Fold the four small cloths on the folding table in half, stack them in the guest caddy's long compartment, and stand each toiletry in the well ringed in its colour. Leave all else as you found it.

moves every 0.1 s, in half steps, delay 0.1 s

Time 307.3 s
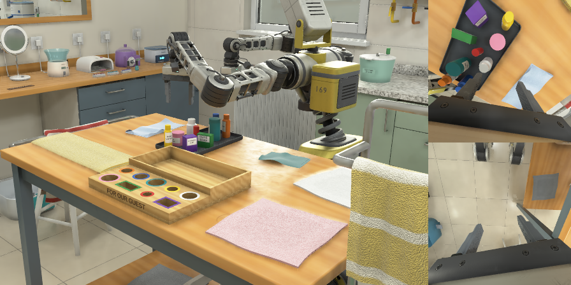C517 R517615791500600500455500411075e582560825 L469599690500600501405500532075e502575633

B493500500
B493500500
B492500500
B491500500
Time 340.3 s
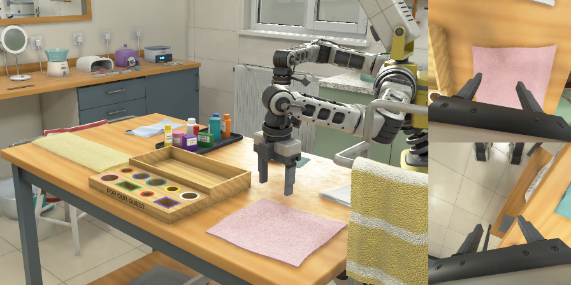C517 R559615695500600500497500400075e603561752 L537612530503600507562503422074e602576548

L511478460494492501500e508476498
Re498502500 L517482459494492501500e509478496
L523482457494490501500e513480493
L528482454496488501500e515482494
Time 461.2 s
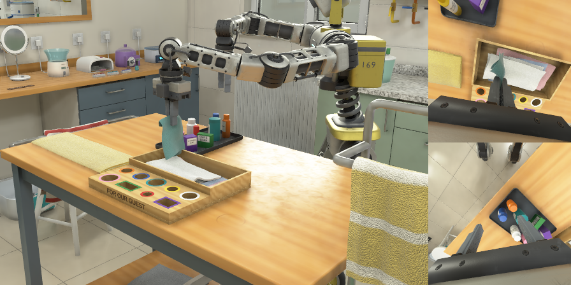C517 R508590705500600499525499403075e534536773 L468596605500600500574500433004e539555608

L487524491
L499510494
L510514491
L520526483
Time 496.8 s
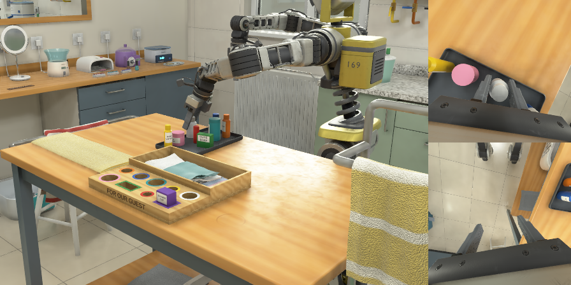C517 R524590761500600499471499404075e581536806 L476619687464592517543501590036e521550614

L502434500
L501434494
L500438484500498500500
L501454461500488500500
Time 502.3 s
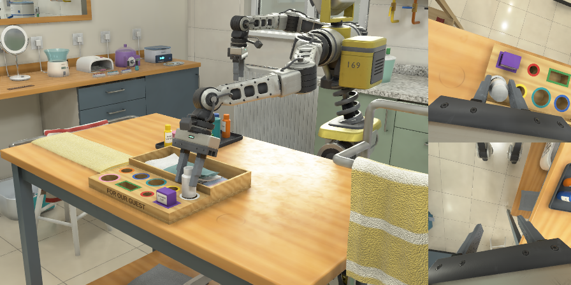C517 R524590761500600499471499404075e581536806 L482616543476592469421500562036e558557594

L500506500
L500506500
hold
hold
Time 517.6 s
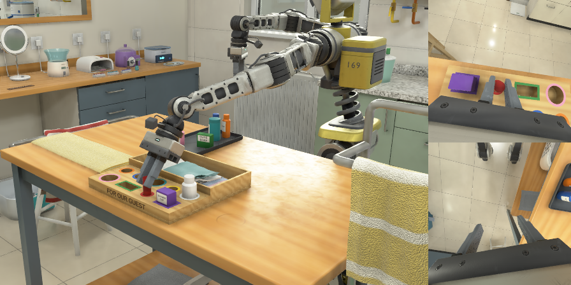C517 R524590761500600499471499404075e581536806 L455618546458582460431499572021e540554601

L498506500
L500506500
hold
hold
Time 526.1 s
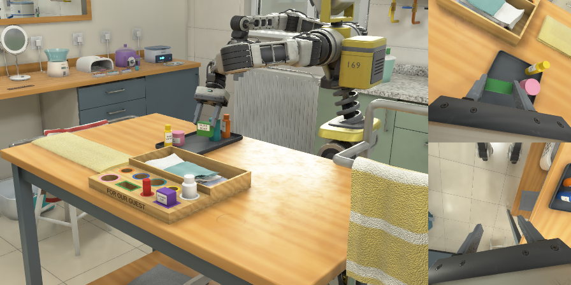C517 R524590761500600499471499404075e581536806 L491610661475582449410500544054e515548621

L478464454500504500500
L471480441498504500500
L468494436498506500500
L467500432500508500500
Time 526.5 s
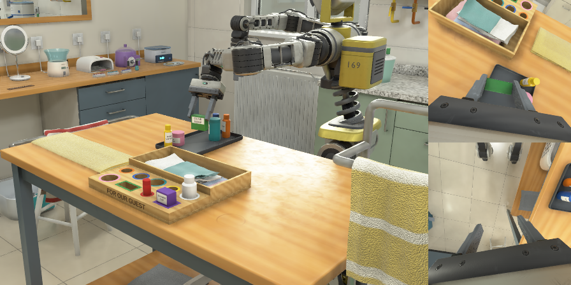C517 R524590761500600499471499404075e581536806 L485603651474582449411500546054e523548612

L466500428500506500500
L466500428500506500500
L464502428500508500500
L466502426498508500500e544514477
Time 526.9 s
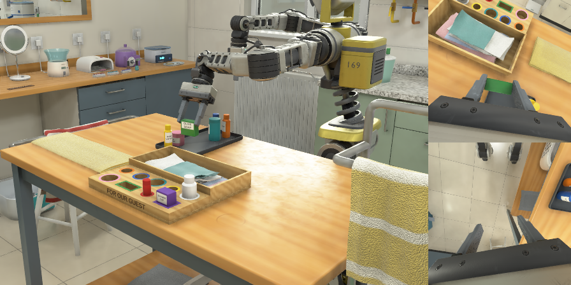C517 R524590761500600499471499404075e581536806 L478604635471583451414500551054e534550604

L465500424498506500500e538516480
L464500427500506502500
L464502427500508500500
L463502425500508500500
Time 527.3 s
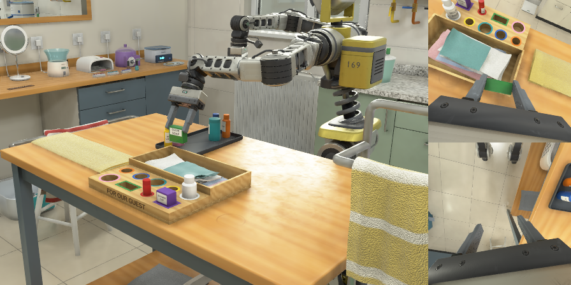C517 R524590761500600499471499404075e581536806 L469604618469582453417500555054e542553599

L464500427500508500500
L466500426498506500500
L466500426499506502500e506508499
L464500427500508502500
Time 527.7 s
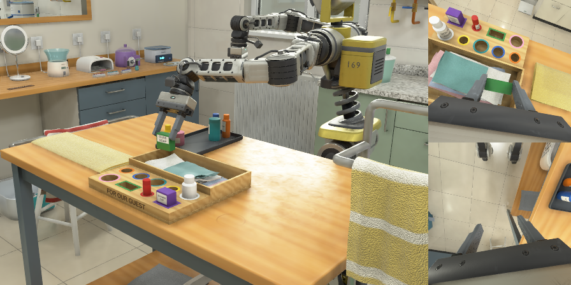C517 R524590761500600499471499404075e581536806 L461604601467582454420501560054e545553598

L466500428500508500500
L466500430500506500500
L465500432500506500500
L465500432500508500500
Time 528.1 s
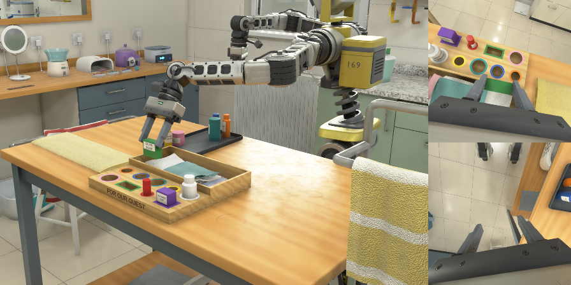C517 R524590761500600499471499404075e581536806 L453605585464583457423500564054e545553598

L467500434500508502500
L470500435
L470504437
L471508441
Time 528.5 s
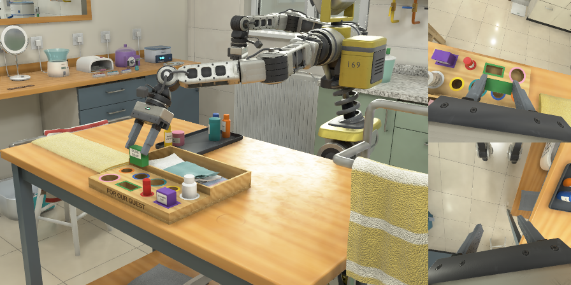C517 R524590761500600499471499404075e581536806 L446605570462583458426500567054e539552601

L473514447
L481530464
L489542482
L494534493
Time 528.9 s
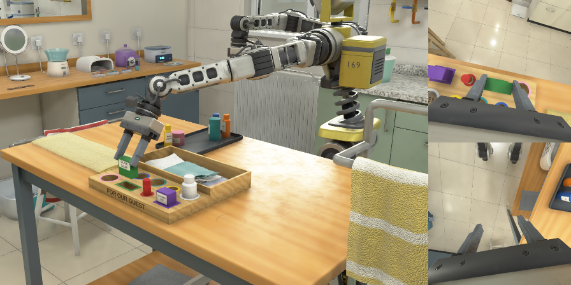C517 R524590761500600499471499404075e581536806 L441610560462582458426500567054e529550607

L498520499
hold
hold
hold
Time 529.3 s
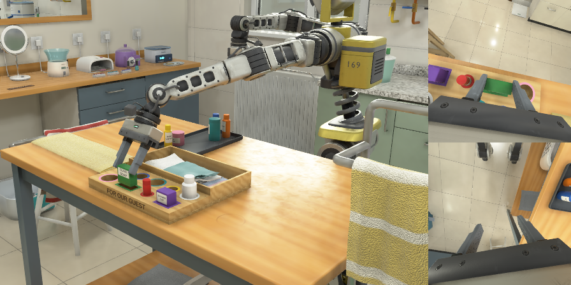C517 R524590761500600500471499404075e581536806 L441614559462582458426500567054e526550609

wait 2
L502504501
L503508503
L502508501
hold
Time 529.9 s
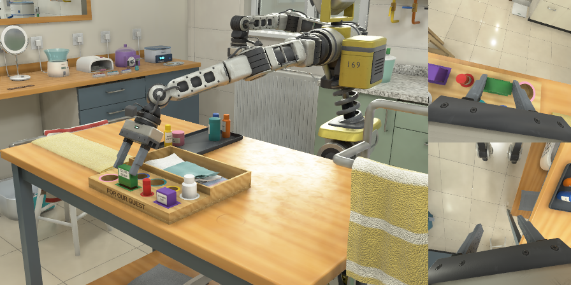C517 R524590761500600499471499404075e581536806 L441615560462582458426499567054e527550609

L500502500
hold
hold
hold
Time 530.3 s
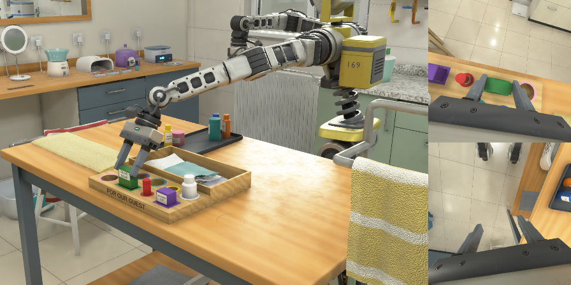C517 R524590761500600499471499404075e581536806 L441615560462582458426500567054e527551609

L500500500
L500502500
L500504500
L500506500
L500506500
L500506500
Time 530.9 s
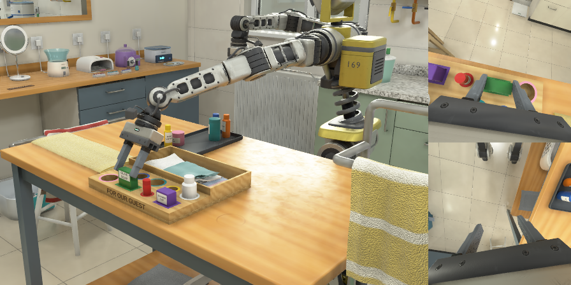C517 R524590761500600499471499404075e581536806 L441616560462582458426500567054e526551609

L500504500
hold
hold
L500504500
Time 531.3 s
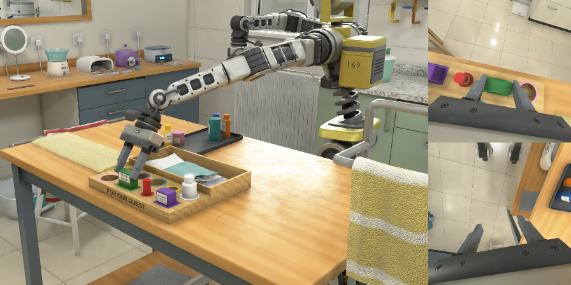C517 R524590761500600499471499404075e581536806 L441617560462582458426500567054e526551610

L500510500
L500512500
L500510500
L500508500
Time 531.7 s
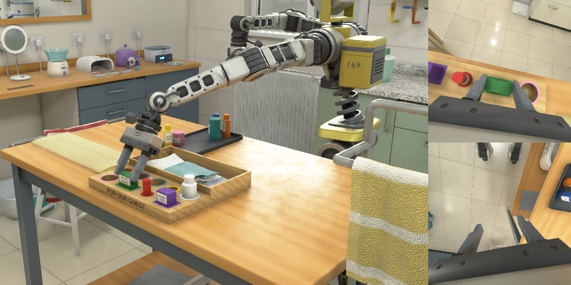C517 R524590761500600499471499404075e581536806 L441619560462582458426500567054e525551610

L500508500
L500508500
L500506500
hold
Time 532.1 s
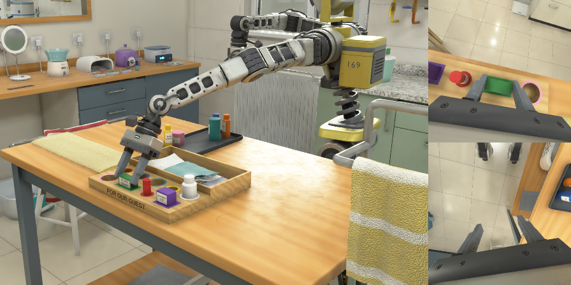C517 R524590761500600499471499404075e581536806 L441621560462582458426500567054e524552611

L500502500
hold
hold
L500502500500500498512
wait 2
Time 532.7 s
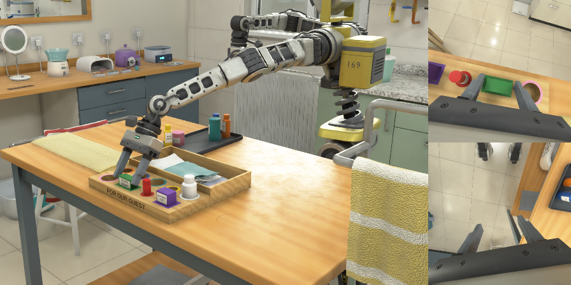C517 R524590761500600499471499404075e581536806 L441621560462582458426500567064e524552612

hold
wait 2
L500488502
L505474505
L516460515
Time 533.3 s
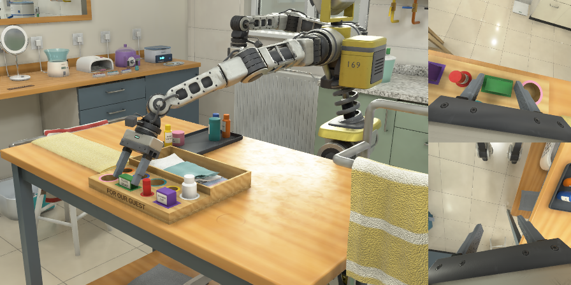C517 R524590761500600499471499404075e581536806 L441620560462582458426500567066e524552611

L523450527
L531444536
L536446545
L533462560
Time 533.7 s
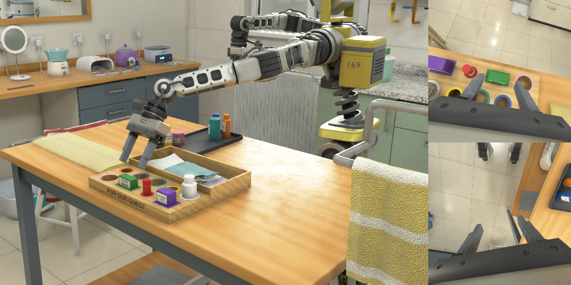C517 R524590761500600499471499404075e581536806 L445611564462583458426500567066e536551602

L526478574500502500500e535508483
L519492586500508500500e528510489
L514500593498514500500
L515504595499518502500
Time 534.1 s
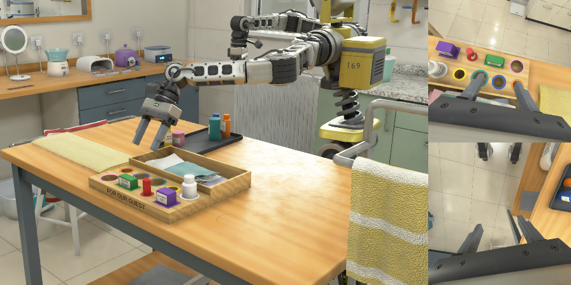C517 R524590761500600499471499404075e581536806 L452604581460582459428500569066e546552598

L515504597499520502497
L514504600499520502500
L512502602500522502500e500502500
L512502602500522502500e491504504
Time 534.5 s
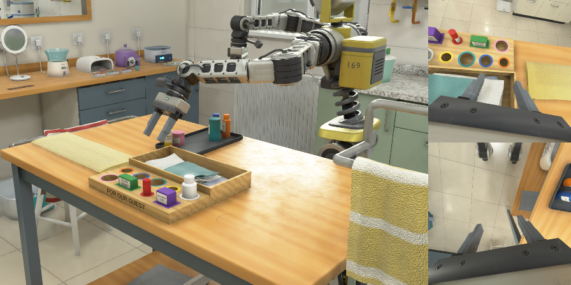C517 R524590761500600500471499404075e581536806 L456604603453580463438500579063e548552597

L514502600499520502500e487502505
L514502601499520502500
L514502600499522502500
L512502600499522502497
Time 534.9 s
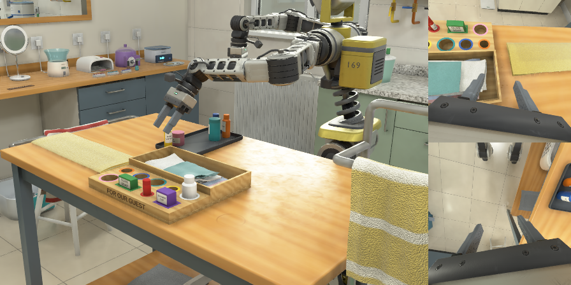C517 R524590761500600500471499404075e581536806 L459604625446579471452499588063e545552598

L513502598499520502500
L513502596499520502500
L513502596499520502500
L514504591499516502500
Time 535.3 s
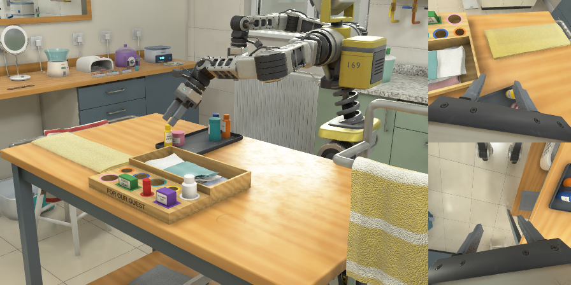C517 R524590761500600500471499404075e581536806 L462604647440577479467500594060e537550602

L513510585500512500500
L511530569
L508552551
L504564526
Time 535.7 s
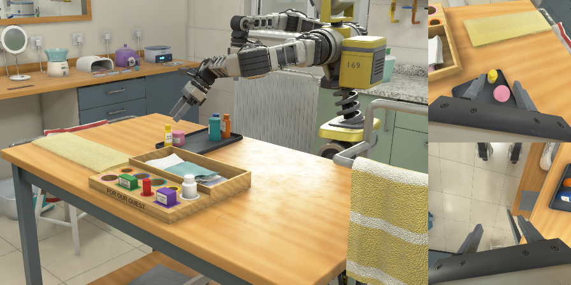C517 R524590761500600500471499404075e581536806 L465606664437576484475500597060e526550610

L500566508
L500550502
L500530500e488498509
L500514500
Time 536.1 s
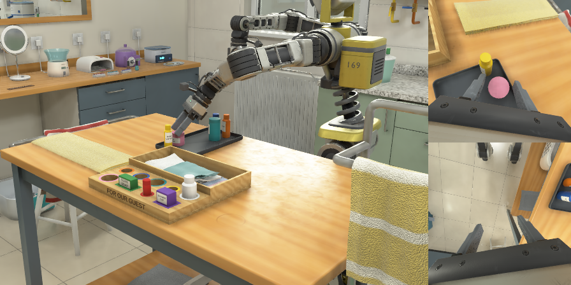C517 R524590761500600500471499404075e581536806 L465621669438577484475500597060e520552615

L500504500500500502500
hold
hold
hold
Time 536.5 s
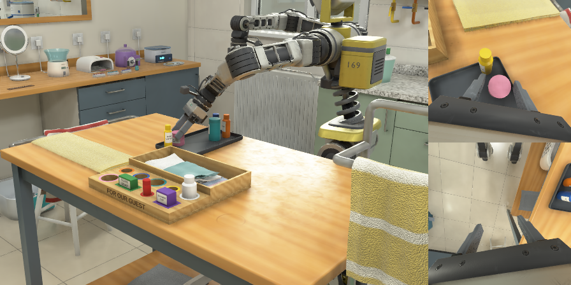C517 R524590761500600499471499404075e581536806 L466623669437576484475500597060e520551616

L498500500500500500497
hold
L500500500500500500497
hold
L500500500500500500497
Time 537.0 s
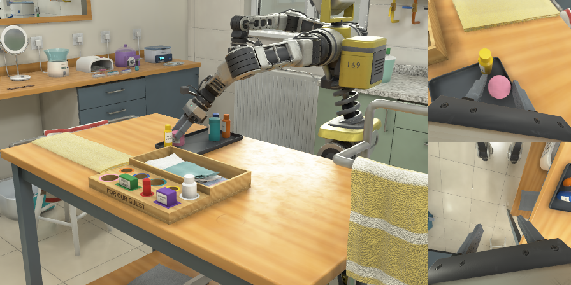C517 R524590761500600499471499404075e581536806 L465623669437576484475500597054e520551616

hold
L500500500500500500497
hold
L500500500500500500497
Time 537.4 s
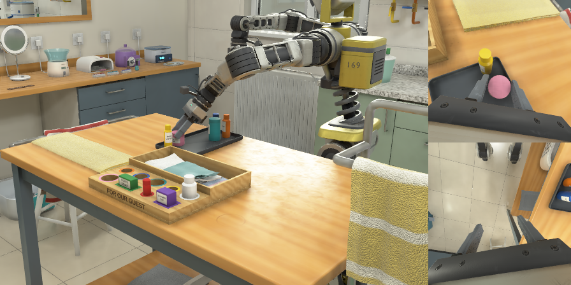C517 R524590761500600499471499404075e581536806 L465623669437576484475500597048e520551616

hold
L500500500500500500497
hold
L500500500500500500497
hold
hold
L500500500500500500497
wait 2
L500496500
L500488500
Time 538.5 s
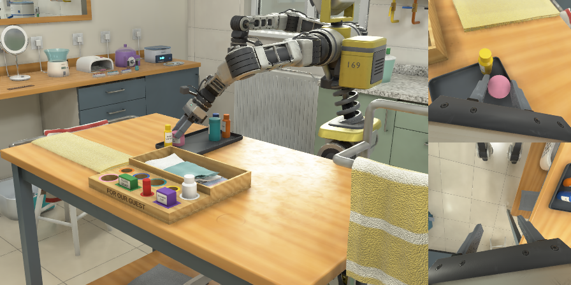C517 R524590761500600499471499404075e581536806 L465623669437576484475500597044e520551616

L500468500
L502450500
L502438500
L500434500
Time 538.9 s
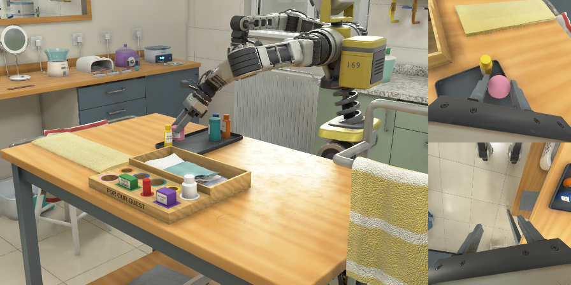C517 R524590761500600499471499404075e581536806 L466616669437576484475500597044e521550614

L497432495500498500500
L494434485500496500500
L487450464500492500500
L478470444500490500500
